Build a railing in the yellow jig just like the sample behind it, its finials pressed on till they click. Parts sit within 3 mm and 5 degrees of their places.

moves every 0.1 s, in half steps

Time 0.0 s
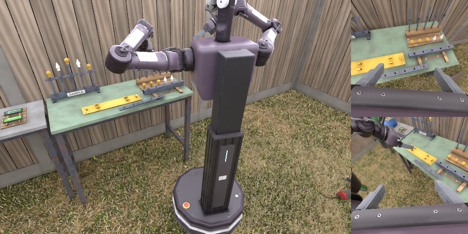C534 R528586578423563495513523597110e647576596 L448615583485574566598502521110e442578467

R502498498 L502498498
B503500500
B511502500
B523503500
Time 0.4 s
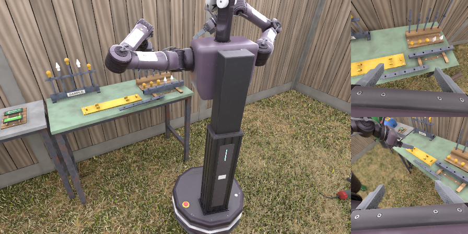C534 R527586580423563495513522597110e646576598 L448615585485574566598502521110e441578469

B533505500
B541506500
B547507500
R502500500 B549507500
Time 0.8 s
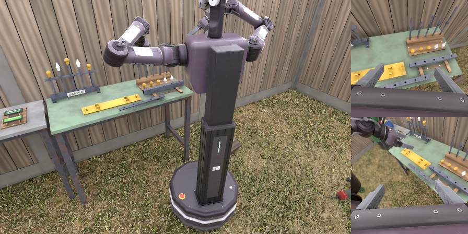C534 R521586596423563495513523597110e640576614 L442615602485574566598501521110e435578485

B548506499
B545506499
B540505500
B531504500
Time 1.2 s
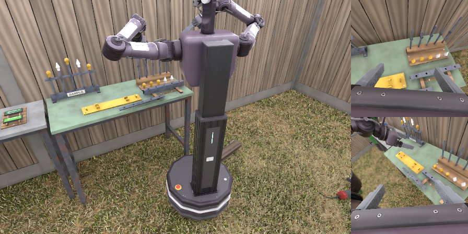C534 R514586618423563495513523596110e634576633 L434616623485574566598501521110e429578504

B522503500
B511502500
hold
hold
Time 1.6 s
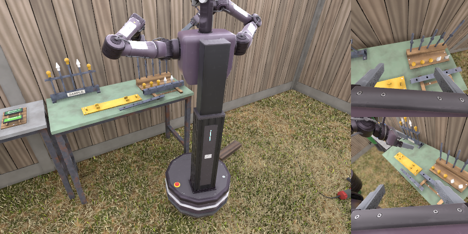C534 R513586622423563495513523597110e631576639 L433616627485574566598501521110e427578510

hold
L502500502
hold
hold
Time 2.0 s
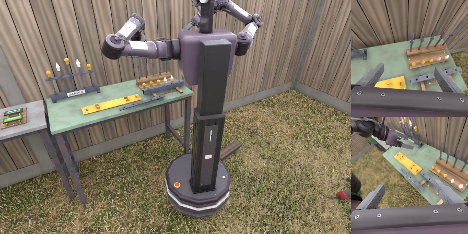C534 R513586622423563495513523596110e631576639 L433616627485574566598501521110e426578510

hold
hold
hold
L504500499500502500460
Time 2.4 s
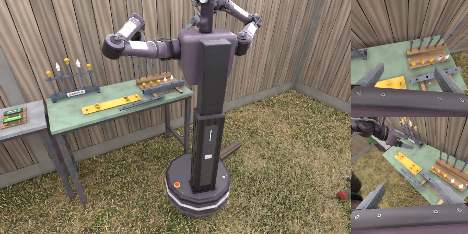C534 R513586621423563495513523597110e631576639 L433615627485574566598501520110e427578510

R502498500501496508500 L515514506498506502460
R500496500503492517500 L530532515496514501460
R500494500506490523500 L547550526493522503500
R500492498508486530500 L560562530491528505500
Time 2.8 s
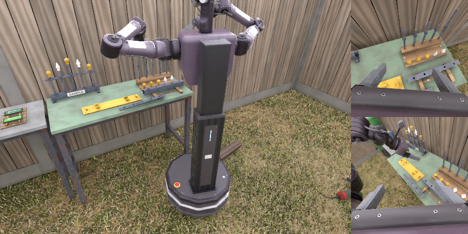C534 R512585621415552492503520598110e636582638 L441624631492576564600504507093e423578515

R499492496507484531500 L566570533491532505460
R498492498507484531500 L566572533491534505468
R499490496507484531500 L566570533489532504500
R501490496507486531500 L568570533489532504500
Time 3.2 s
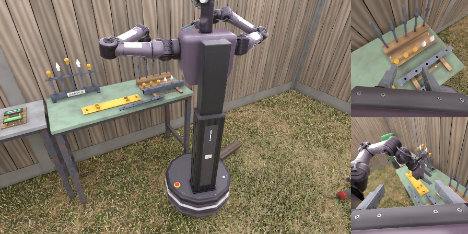C534 R512583621406531483487514598110e643594634 L455641639505581558598507482054e414586533

R501494496506490525500 L569566535491532505500
R503496496503492517500 L571562536491532505500
R503496496500496510500 L570562533491532503500
R502498498 L562562530490532502500
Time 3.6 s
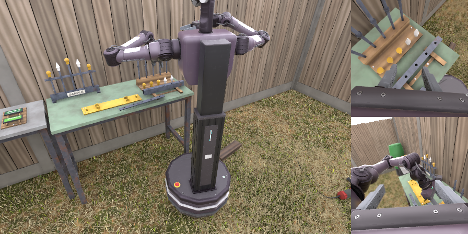C534 R512583621404521480482510598110e647601630 L470655647517586549590507457054e411605555

R503498496500500500500 L547560522489532504500e514548567
L532560513491532505500e515534547
L519560507491532505500
L514562502491532505500
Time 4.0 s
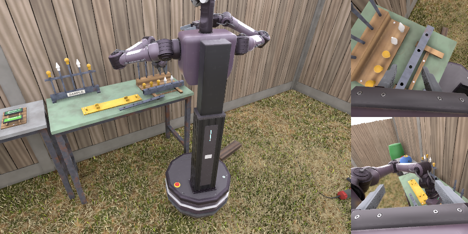C534 R512583621404521480482510598110e647600630 L476670650524590537576506436054e415614567

L510562502491532505500
L508562501490532502500
L506560501490532502500
L506556501491530505500
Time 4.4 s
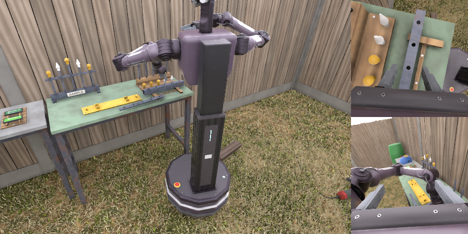C534 R512583621404521480482510598110e647600630 L478684651529593523558501419054e418620573

L506544501493524505500
L504528499495516503500
L502514498498508502500
hold
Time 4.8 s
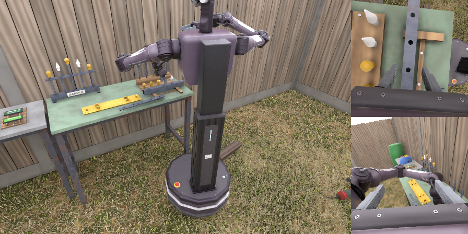C534 R512583621404521480481510598110e647600630 L479690652530594516549500413054e420623577

L500498498
hold
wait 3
R501498496 L500496498
hold
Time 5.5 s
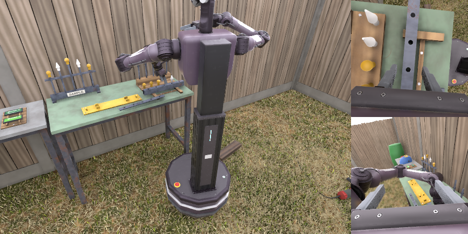C534 R512582621404521480482510598110e647600630 L479689651530594517549500413054e420622577

hold
R503500496
hold
L502508498
L500524498
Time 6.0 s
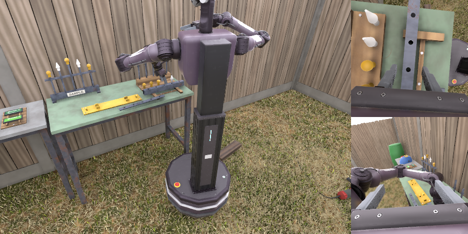C534 R512583620404521480481510598110e647600630 L479690652530594517549500413054e421623577

L500536498
L500542500
L498542500
L500536498
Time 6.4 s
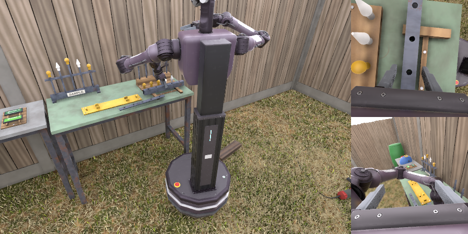C534 R512583621404521480482510598110e647600630 L478699652530594516549500413054e422626577

L500524498
hold
hold
hold
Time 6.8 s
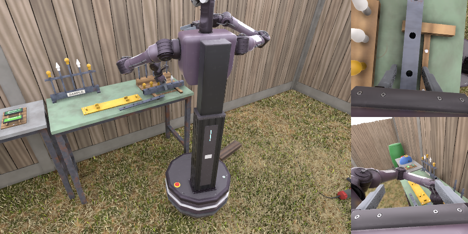C534 R512583620404521480481510598110e647600630 L478702652530594517549500413054e422627576

L502498500502500500460
L502498500502502500460
L500498498500500500460
hold
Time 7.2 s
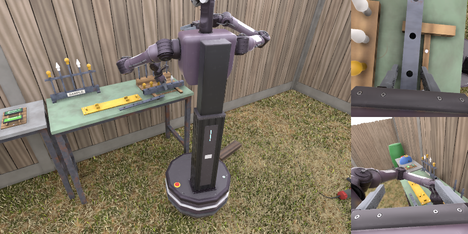C534 R512583620404521480481510598110e647600630 L478702652530594517549500413048e422627576

L500498498500500500460
L500498498500500500466
hold
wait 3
L500478498
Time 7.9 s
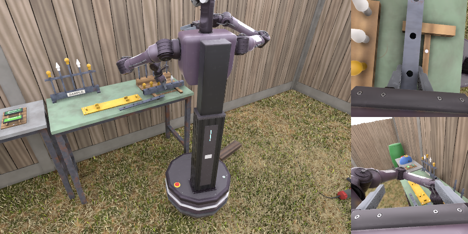C534 R512583620404521480481510598110e647600630 L478702652530594517549500413030e422627576

L499458496
L489442494
L470440483
L442458469
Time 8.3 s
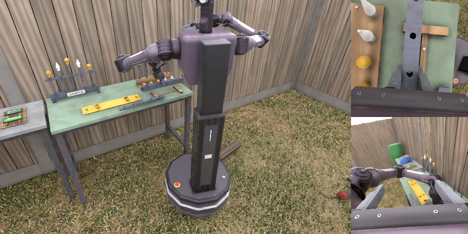C534 R512583621404521480481510598110e647600630 L475693650530594517549500413030e419622574

L419482459
L408494453
L408494455
L410496453
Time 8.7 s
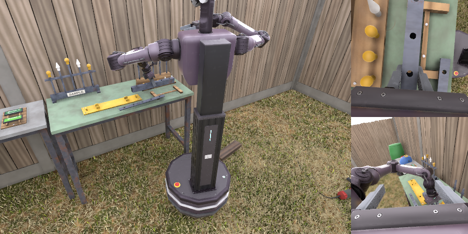C534 R511583620404521480481510598110e647600630 L456691641530594517549500413030e413613559

L412494454
L412494454
L412494456
L410494453
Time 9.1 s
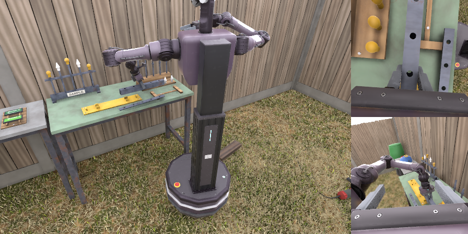C534 R511583620404521480481510598110e647600630 L435691631530594517549500413030e411603548

L410494453
L412494454
L412492454
L412494454
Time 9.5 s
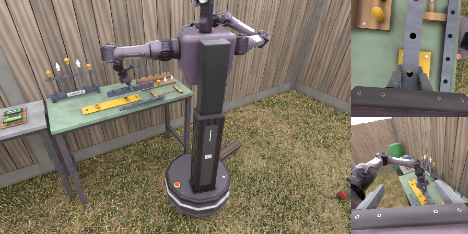C534 R511583620404521480481510598110e647600630 L418691622530594517549500413030e412596542

L412496452
L415500448
L423504447
L450504460
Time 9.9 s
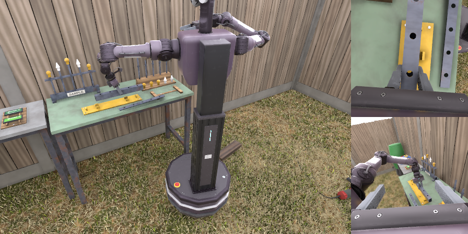C534 R511583620404521480482510598110e647601630 L396692610530594517549500413030e412594541

L475502476
L489500482
L490498484e501498504
L488498484e501494506
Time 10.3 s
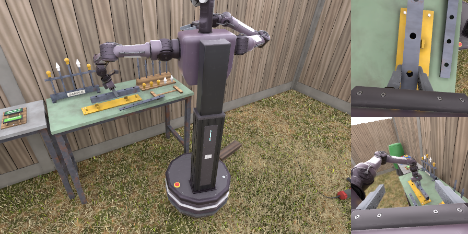C534 R511583621404521480482510598110e647600630 L391694606530594517549500413030e412593541

L486500484e498490510
L487502482e499476518
L487500482e499478516
L483502479e500486514
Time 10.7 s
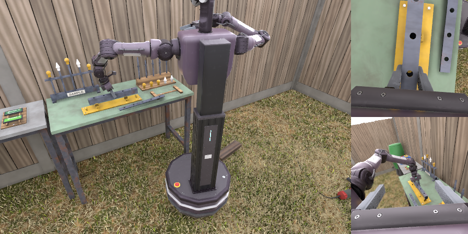C534 R511583620404521480481510598110e647600630 L387695603530594517549500413030e412589543

L484506473e500492510
L487500478e501494506
Le501500504
hold
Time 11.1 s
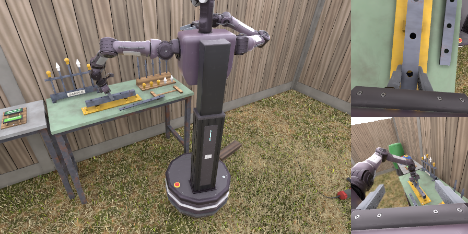C534 R511583620404521480481510598110e647600630 L384697599530594517549500413030e412588544

hold
hold
hold
L503502496
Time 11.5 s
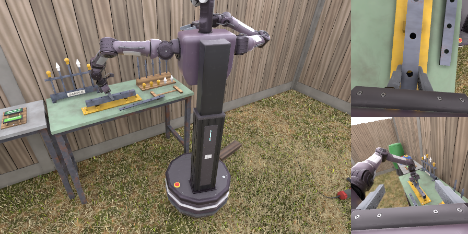C534 R511583621404521480482510598110e647600630 L384697599530594517549500413030e412588544

L501510496e500516510
L503516494e498508512
L503514496e500506514
L505512497
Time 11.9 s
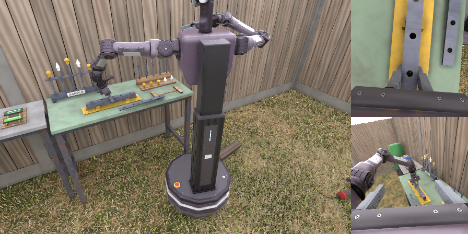C534 R511583620404521480482510598110e647600630 L384702599529594516549500413030e411590546

L503510496502500498500
L503506496
hold
hold
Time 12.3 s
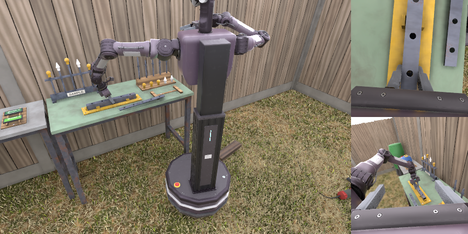C534 R511583620404521480481510598110e647600630 L384704599531593518549500413030e411591547

hold
L502498498497500504524
hold
hold
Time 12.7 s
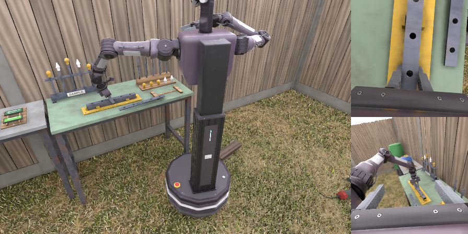C534 R512583620404521480481510598110e647600630 L384704599531594517549500413030e411590548

hold
hold
L503496496500500502500
L503492496
